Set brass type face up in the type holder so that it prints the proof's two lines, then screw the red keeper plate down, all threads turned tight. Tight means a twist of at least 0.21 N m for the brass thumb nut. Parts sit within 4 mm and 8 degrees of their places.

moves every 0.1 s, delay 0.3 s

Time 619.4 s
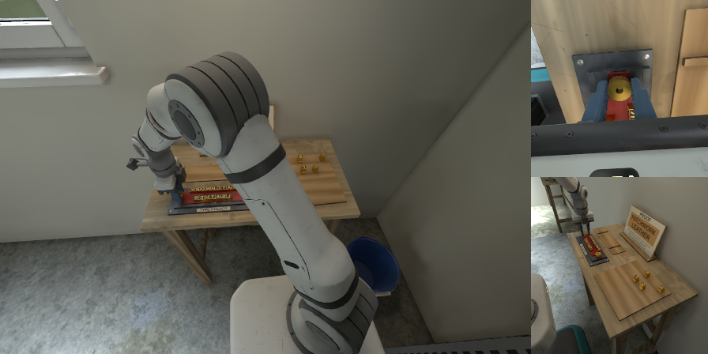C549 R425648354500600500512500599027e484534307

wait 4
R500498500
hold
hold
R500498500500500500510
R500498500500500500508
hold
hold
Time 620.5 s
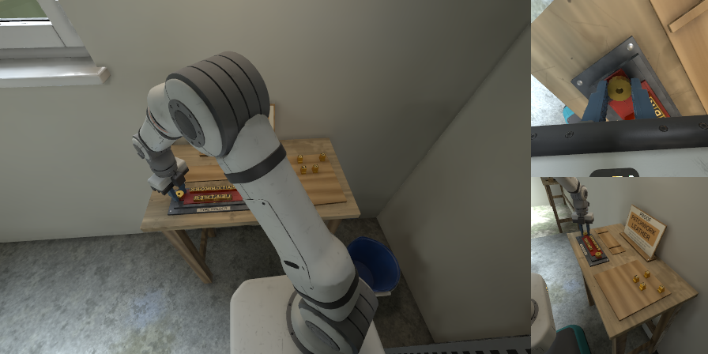C549 R425648354500600500543500590027e484534307

R500501500500487500500
R500500500500465500500
R500500499500448500500
R500500499500441500500
R500501500500440499500
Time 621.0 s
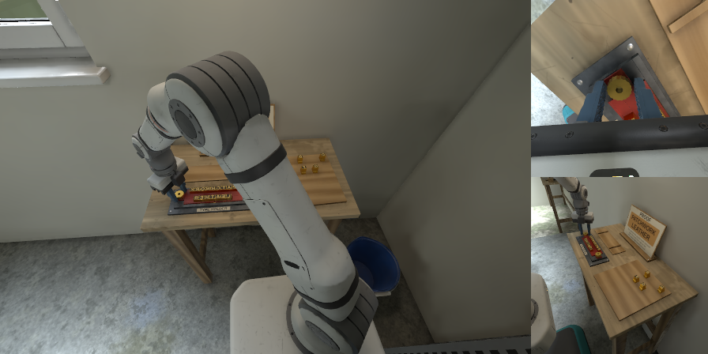C549 R425647354500600500533500594035e484534307

R500500500501439499500
R500500500500439500500
R501500499500439500500
R501500500500440500500
R500500500500440500500
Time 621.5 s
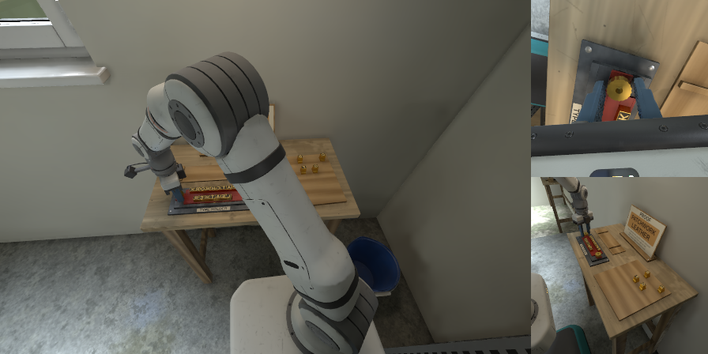C549 R425648353500600500430500571035e484534306

R500499500500440500500
R500500501501439499500
R500500500501439499500
R500500500500439500500
R500500500500440500500
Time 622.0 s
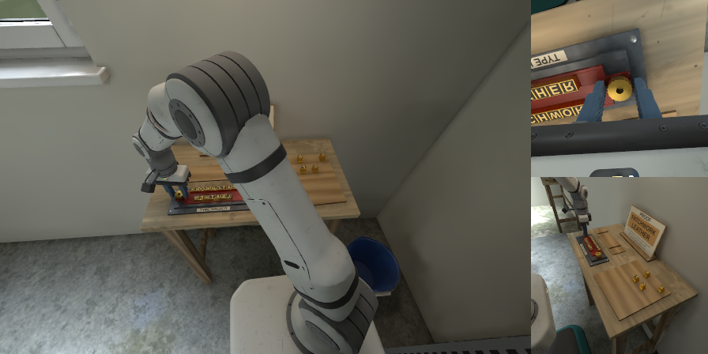C549 R425648353500600500401500486035e484534306

R500500500500440500500
R500499499500439499500
R500500500500439499500
R500500500501440500500
R500500500501440500500
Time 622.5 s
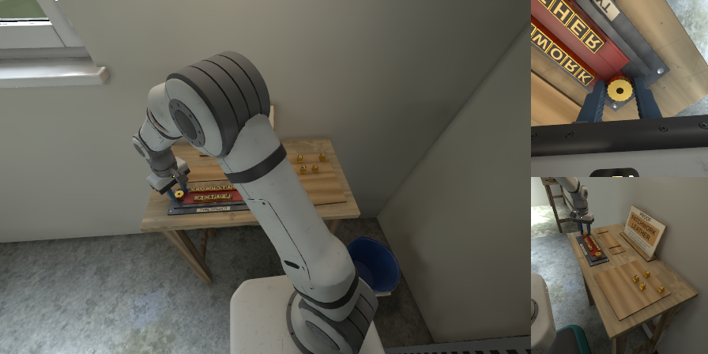C549 R425648354500600500472500404035e484534307

R500499500500439500500
R500500500500439499500
R500500500500440500500
R500500499500440500500
R500499500500439500500
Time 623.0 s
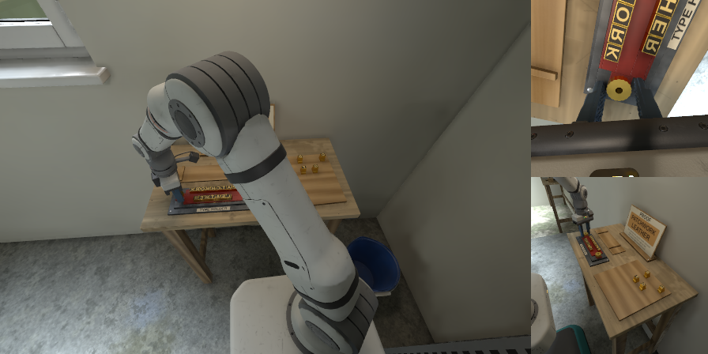C549 R425648354500600500569500428035e484534307

R500500500501439500500
R500500500501440500500
R500500500500440500500
R500500500500452500500
R500500500500474500500
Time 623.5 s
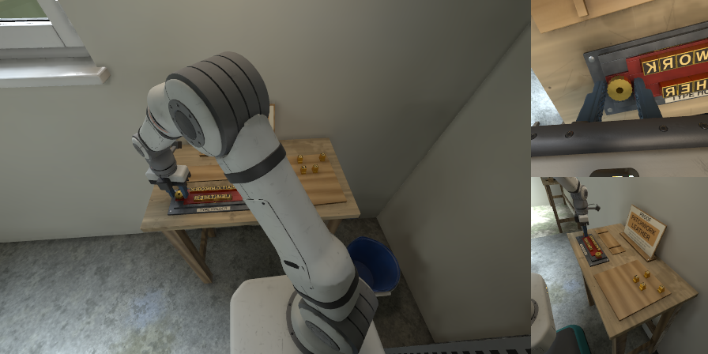C549 R425648353500600500597500523035e484534307

hold
R500499500500499500500
hold
hold
R500500500500500500465
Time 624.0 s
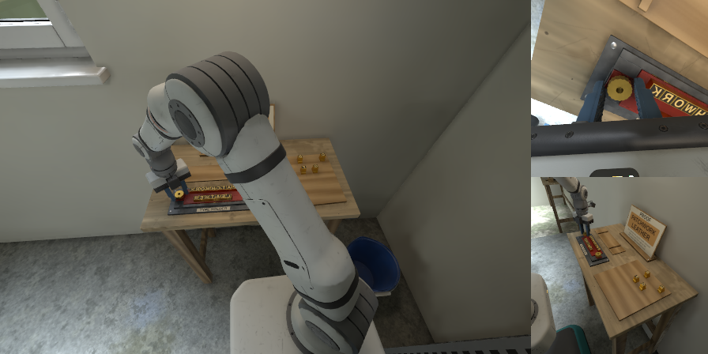C549 R425648353500600500578500562035e484534307

hold
hold
hold
hold
hold
R500500500500504500500
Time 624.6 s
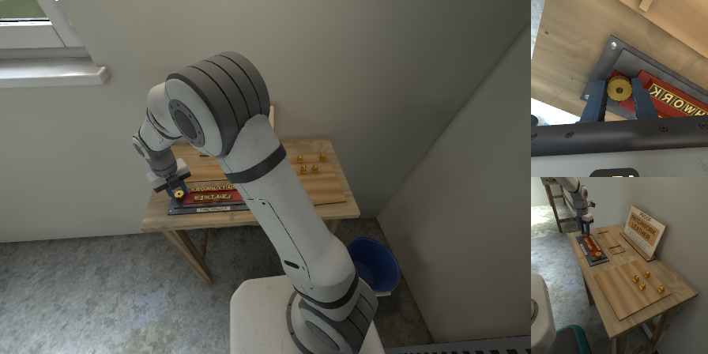C549 R425648354500600500578500562029e484534307

R500500500500523500500
R500500500500544500500
R500500500500557500500
R500500500500559500500
R500500500500559500500
R500500500500559501500
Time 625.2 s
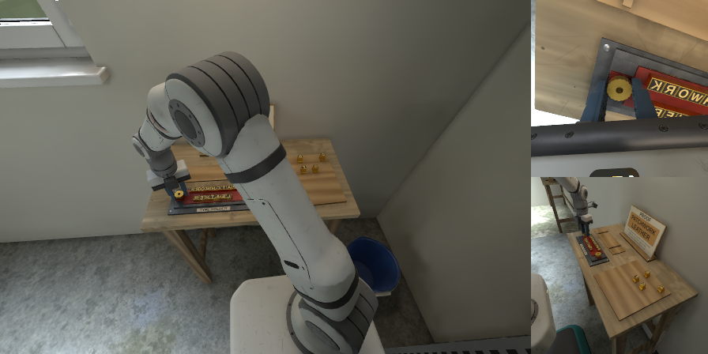C549 R425648354500600500596500528029e484534307

R500500500500560501500
R500499500500560501500
R500499500500560500500
R500499500500559500500
R500499500500559501500
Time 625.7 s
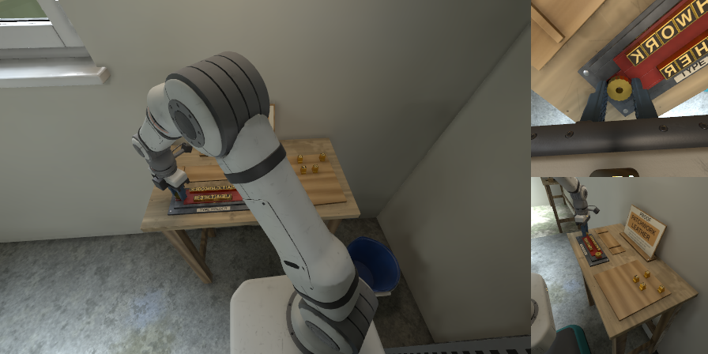C549 R425648354500600500574500432029e484534306

R500499500500560501500
R500499500500560501500
R500499500499560501500
R500499500499559501500
R500499500500559500500
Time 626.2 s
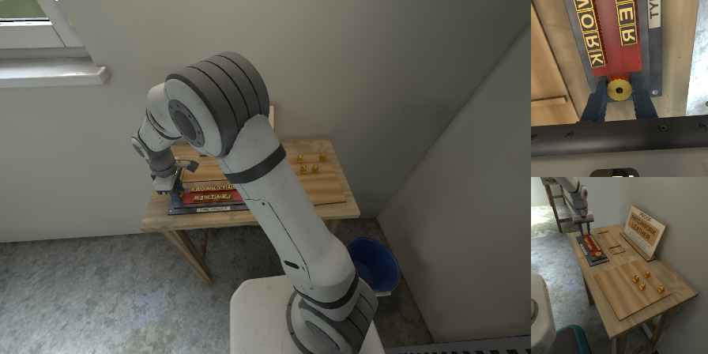C549 R425648354500600500471500404029e484534306

R500499500500559500500
R500499500500560500500
R500499500500560501500
R500499499500560501500
R500499499500559501500
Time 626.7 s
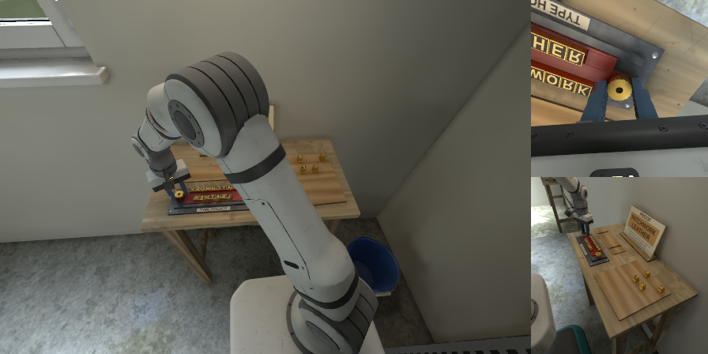C549 R425648354500600500406500465029e484534307

R500499499500559501500
R500499499500560501500
R500499500500556501500
R501500500500537501500
hold
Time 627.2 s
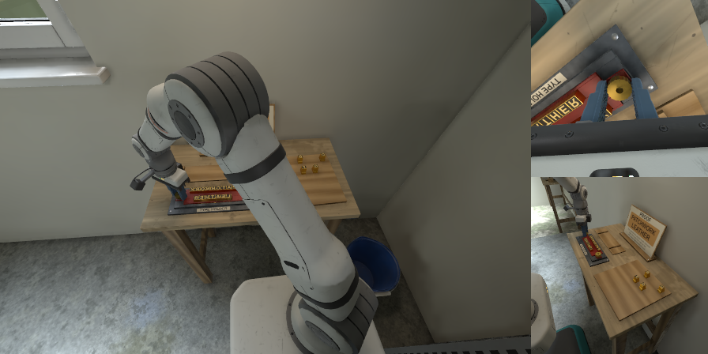C549 R425648353500600500421500562029e484534306

hold
hold
R500500500499515500500
R500500500499530500500
R500500500500538500500
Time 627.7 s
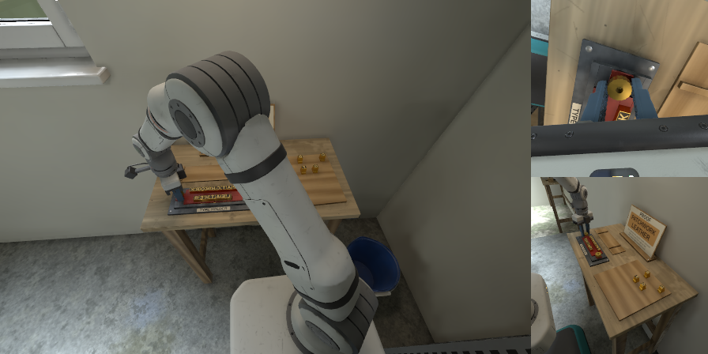C549 R425648354500600500454500589029e484534306

R500500500500536500500
R500500500500524500500
hold
hold
hold
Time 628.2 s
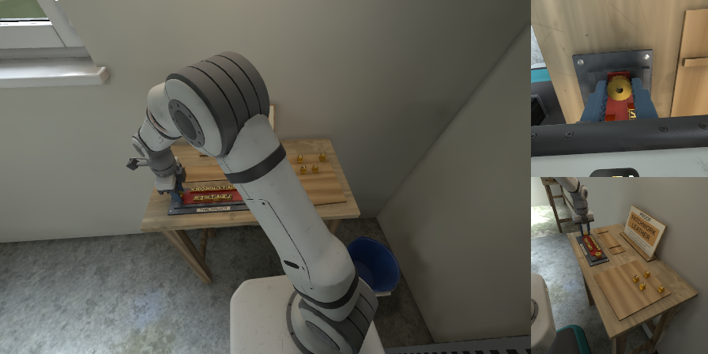C549 R425648354500600500501500600029e484534307

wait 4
R500500500500500500510
R500500500500500500508
hold
hold
R500494500
R500483499
